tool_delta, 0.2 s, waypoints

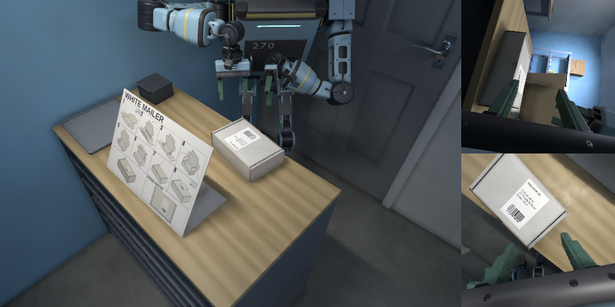R -1 634 924, 1 97 -24, -99 -1 -10, 70. L 132 690 1001, -20 13 -97, -14 -98 -10, 60. Base. Camera 836, -1 71 71, 100 2 0

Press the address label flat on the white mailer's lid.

done
